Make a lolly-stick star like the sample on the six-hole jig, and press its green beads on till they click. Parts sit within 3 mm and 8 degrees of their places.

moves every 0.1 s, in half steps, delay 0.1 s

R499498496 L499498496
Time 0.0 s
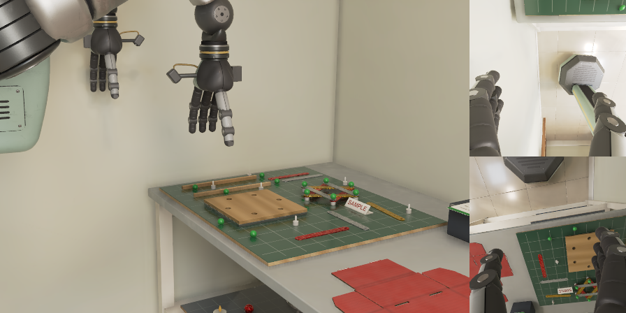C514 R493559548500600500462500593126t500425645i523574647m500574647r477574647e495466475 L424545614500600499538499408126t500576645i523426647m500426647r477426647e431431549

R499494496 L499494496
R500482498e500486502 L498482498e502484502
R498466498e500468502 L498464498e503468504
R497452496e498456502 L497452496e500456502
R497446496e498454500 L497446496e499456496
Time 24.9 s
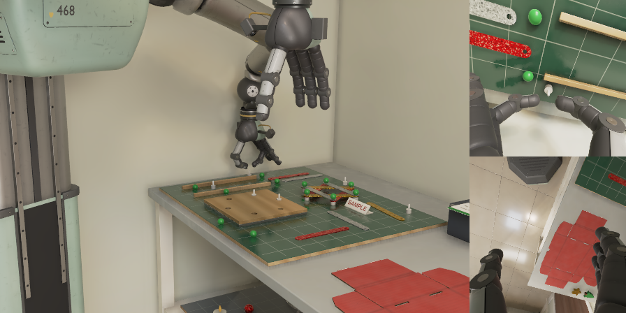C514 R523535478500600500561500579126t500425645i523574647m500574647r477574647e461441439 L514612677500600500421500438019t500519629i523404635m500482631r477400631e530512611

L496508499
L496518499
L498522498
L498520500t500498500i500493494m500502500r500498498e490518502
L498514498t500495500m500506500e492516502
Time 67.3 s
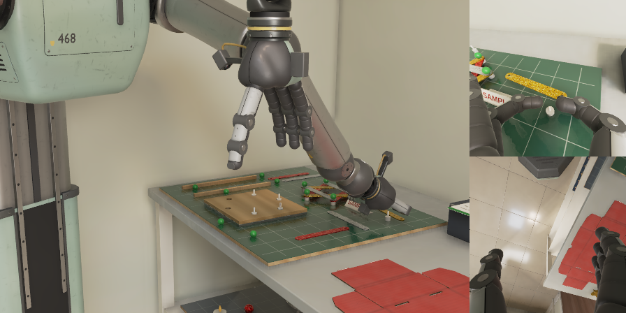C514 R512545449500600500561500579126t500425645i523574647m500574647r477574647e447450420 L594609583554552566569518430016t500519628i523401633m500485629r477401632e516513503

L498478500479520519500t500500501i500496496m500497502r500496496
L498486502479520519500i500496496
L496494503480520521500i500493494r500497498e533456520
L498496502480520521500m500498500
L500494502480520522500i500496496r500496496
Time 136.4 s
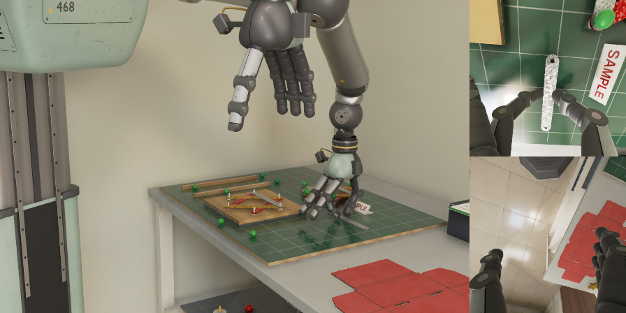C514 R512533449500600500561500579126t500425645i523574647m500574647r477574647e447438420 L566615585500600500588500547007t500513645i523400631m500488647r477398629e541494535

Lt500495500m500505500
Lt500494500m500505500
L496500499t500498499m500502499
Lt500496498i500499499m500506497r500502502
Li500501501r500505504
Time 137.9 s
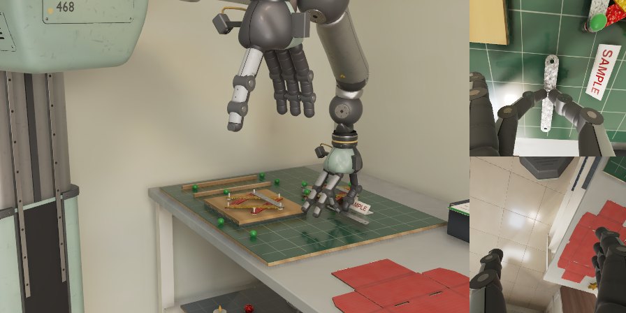C514 R512533449500600500561500579126t500425645i523574647m500574647r477574647e447438420 L566612585500600500588500547000t500510645i523409638m500492647r477409637e541492534

L496496501
L484486503
L471472506
L446458513
L423454522
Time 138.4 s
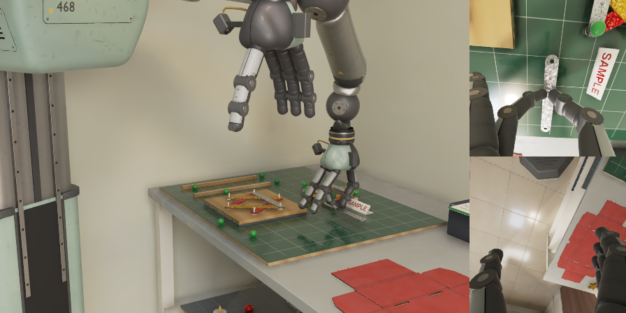C514 R512533449500600500561500579126t500425645i523574647m500574647r477574647e447438420 L562608586500600500588500547000t500510645i523409638m500492647r477409637e541489531

L407468525
L401486527
L397496527
L399498527
L399498525
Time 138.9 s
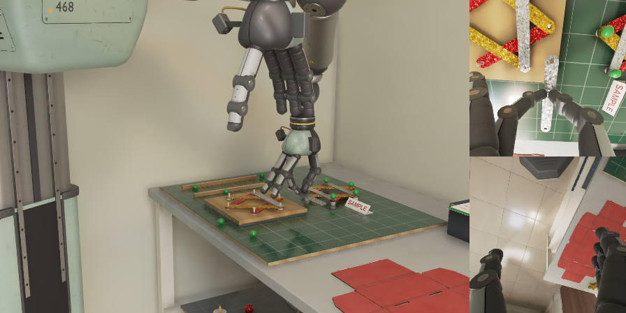C514 R512533449500600500561500579126t500425645i523574647m500574647r477574647e447438420 L539602592500600500588500547000t500510645i523409638m500492647r477409637e540489531

L395498528e511524532
L395498528
L401500527
L415506522
L436514517
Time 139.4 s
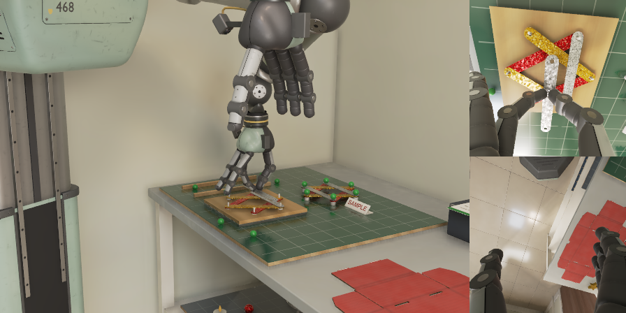C514 R512533449500600500561500579126t500425645i523574647m500574647r477574647e447438420 L512602599500600500588500547000t500510645i523409638m500492647r477409637e543497541

L463516510
L480516504
hold
L496502499
hold
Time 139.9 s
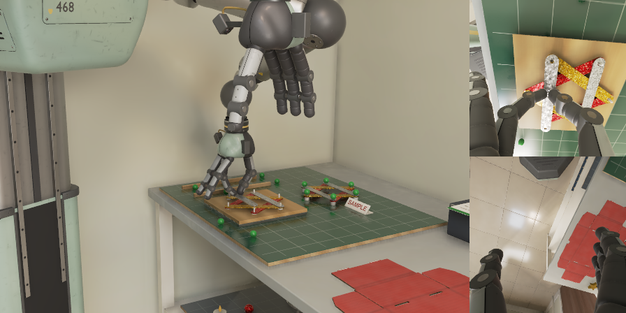C514 R512533449500600500561500579126t500425645i523574647m500574647r477574647e447438420 L503606601500600500588500547000t500510645i523409638m500492647r477409637e543504548

hold
L498498500500502500500
L498500498
L498504498
L498506498
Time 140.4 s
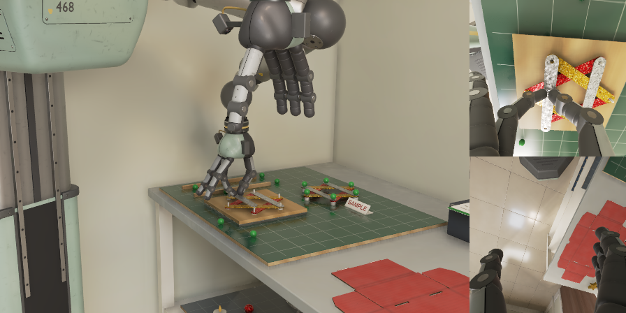C514 R512533449500600500561500579126t500425645i523574647m500574647r477574647e447438420 L503607601500600500589500546000t500510645i523409638m500492647r477409637e543505547

L498510500
L498512500
L496508501
hold
L498498498
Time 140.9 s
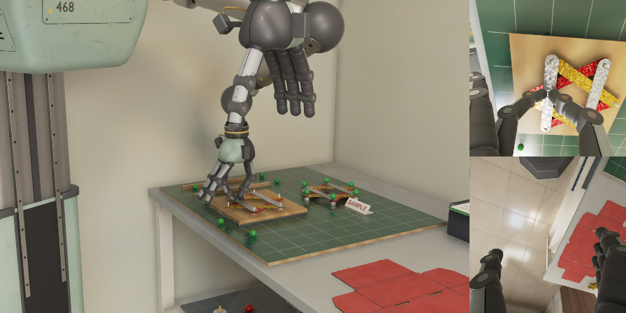C514 R512533449500600500561500579126t500425645i523574647m500574647r477574647e447438420 L503609601500600500589500546000t500510645i523409638m500492647r477409637e542506547

hold
hold
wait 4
L496500501i500498498
Lt500499499m500503498r500497498
L498500500t500503500i500489491m500498499r500493495
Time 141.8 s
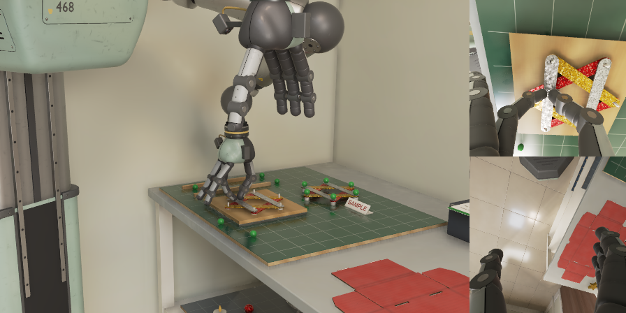C514 R512533449500600500561500579126t500425645i523574647m500574647r477574647e447438420 L503609601500600500589500546000t500510645i523410639m500492647r477409637e542506547

Lt500506500i500488491m500494500r500491493
Lt500506500i500490492r500492494
Lt500504500i500495496r500494495
Li500496496m500498500
L496496501t500501500
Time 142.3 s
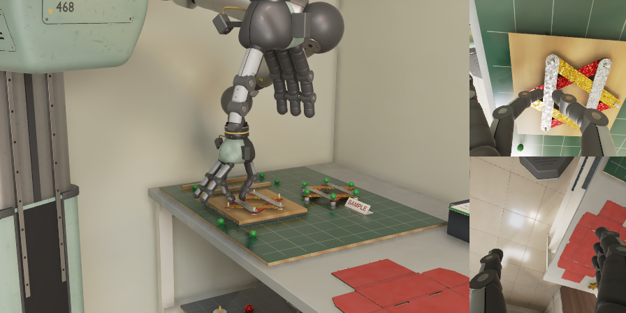C514 R512533449500600500561500579126t500425645i523574647m500574647r477574647e447438420 L503609601500600500589500546011t500515645i523399631m500486647r477398629e542507547

L490486510t500504500m500496500
L482478524t500506500i500496497m500494500
L469478545i500496496
L455482567e509514594
L446488583i500499499e510500629
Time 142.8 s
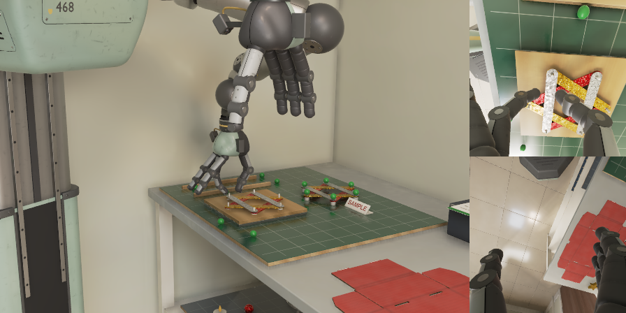C514 R512533449500600500561500579126t500425645i523574647m500574647r477574647e447438420 L499606608500600500589500546021t500520645i523398630m500481647r477397629e543507555

L444496587500500500500e503482644
L441498588e489484643
L441498588e477482635
L441496588e467480627
L444498583e461486608
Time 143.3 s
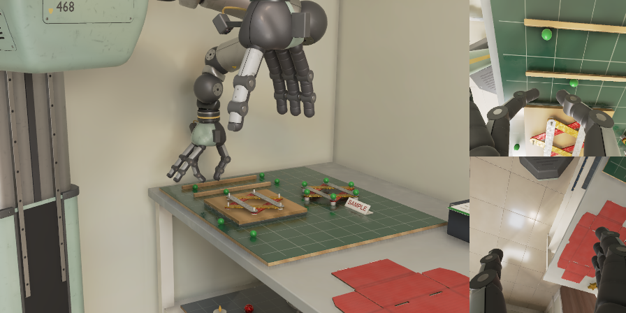C514 R512533449500600500561500579126t500425645i523574647m500574647r477574647e447438420 L484605631500600500589500546023t500521645i523397629m500480647r477397629e541505593

L455504567
L466508552e468472572
L481510535502500500500e471434575
L487512517e469426570
L491510504e480452541
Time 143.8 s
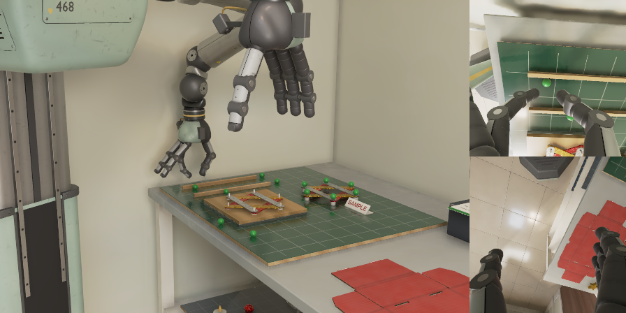C514 R512533449500600500561500579126t500425645i523574647m500574647r477574647e447438420 L475608646501600500589500546023t500521645i523397629m500480647r477397629e529492622

L494504499500500502500e493480514
Le504494497
hold
hold
L498510500500498500500
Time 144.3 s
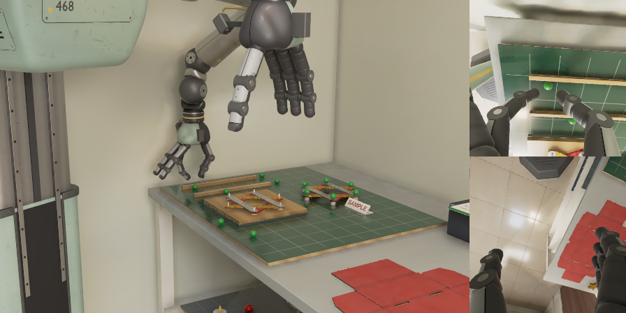C514 R512533449500600500561500579126t500425645i523574647m500574647r477574647e447438420 L475608646500600500589500546023t500521645i523397629m500480647r477397629e528490624

L500522498e484488520
L498528498e476478532
L498526498t500498500m500502500e468480535
L498518500t500495500m500505500e480486522
L498510500m500505500e488492513
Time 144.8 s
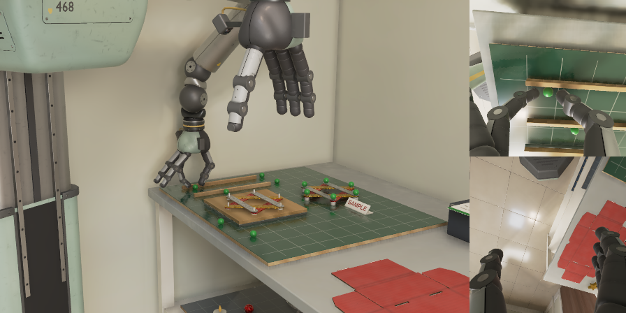C514 R512533449500600500561500579126t500425645i523574647m500574647r477574647e447438420 L475614646500600500588500547022t500521645i523397629m500481647r477397629e522486631

Lt500495500m500506500
Lt500495500m500506500
Lt500495500m500506500
Lt500499500m500502500
Lt500497498i500503502m500506497r500502502
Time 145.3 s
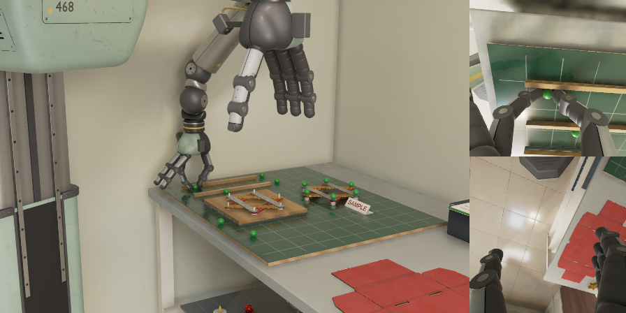C514 R512533449500600500561500579126t500425645i523574647m500574647r477574647e447438420 L475615646499600500589501547011t500515645i523397629m500486648r477397629e521485632

Lt500497498i500506505r500504504
Lt500495498i500506505m500508497r500505504
L498498498i500505504m500507498r500506505
L498492498i500506504r500505504
L498486498i500505504r500506504
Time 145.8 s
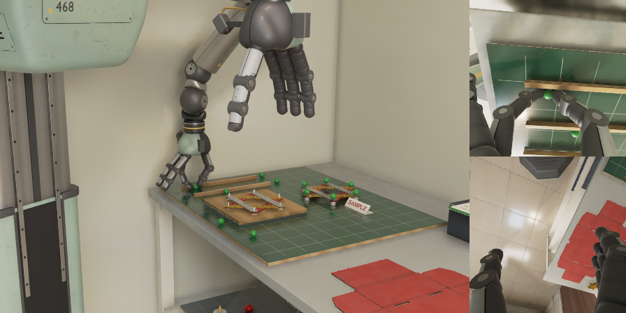C514 R512533449500600500561500579126t500425645i523574647m500574647r477574647e447438420 L475615646500600500589501547010t500515645i523404634m500487647r477403634e521485632

L498482498e512496489
L498480500e509492492
L498486500
hold
L498498500
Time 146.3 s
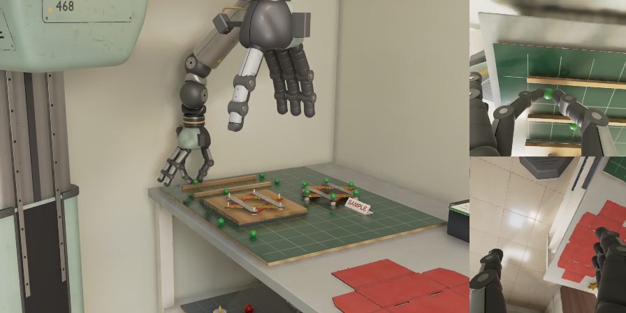C514 R512533449500600500561500579126t500425645i523574647m500574647r477574647e447438420 L475611646499600500589501547010t500515645i523408638m500487647r477408637e523484630

Lr500501501
L500496498
L503486487
L511474475e526484476
L528466456e539470461
L540464437e551468442
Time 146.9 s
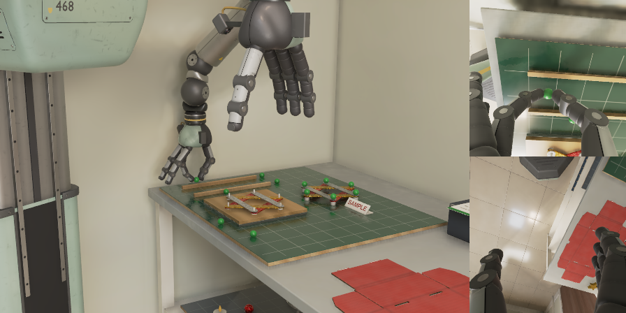C514 R512533449500600500561500579126t500425645i523574647m500574647r477574647e447438420 L477609643499600500589501546010t500515645i523408638m500487647r477409638e526483627

L548474427e553472432
L553488420e551478428
L552498418
L552500418
L543502432
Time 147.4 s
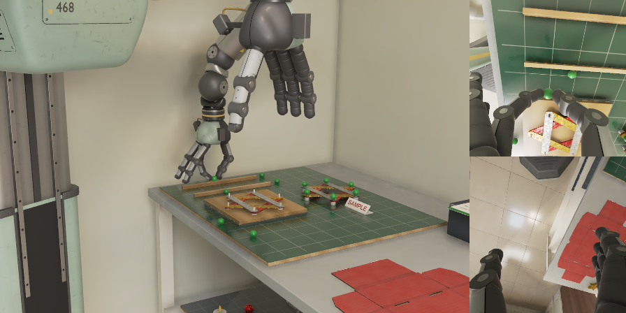C514 R512533449500600500561500579126t500425645i523574647m500574647r477574647e447438420 L490603624499600500589500546010t500515645i523408638m500487647r477409638e539476609

L532508448
L518512470500500498500
L506512489
L500508498
hold
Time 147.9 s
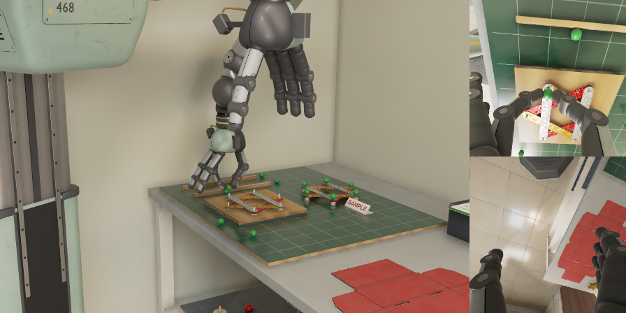C514 R512533449500600500561500579126t500425645i523574647m500574647r477574647e447438420 L498606612500600500588500547010t500515645i523408638m500487647r477409638e543473601

hold
hold
hold
L498500498
L497500496
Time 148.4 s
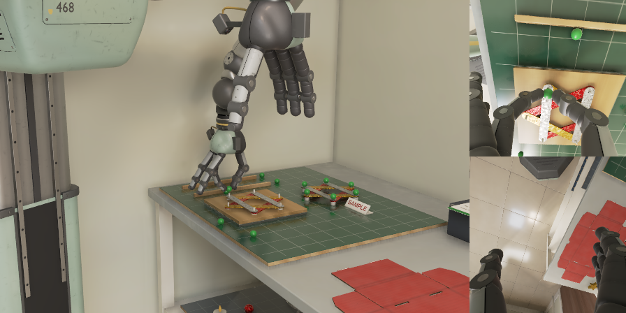C514 R512533449500600500561500579126t500425645i523574647m500574647r477574647e447438420 L498606612500600500589500546010t500515645i523408638m500487647r477409638e543474601

L498502498
L496506499
L496506501
L496504501
hold
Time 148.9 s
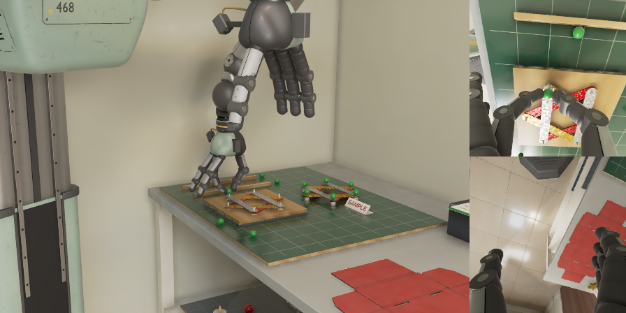C514 R512533449500600500561500579126t500425645i523574647m500574647r477574647e447438420 L498608612500600500589500546010t500515645i523408638m500487647r477409638e543475602

hold
hold
L498500498t500498500m500503499
L498502500t500500499m500501500
L498502500t500501500m500499500
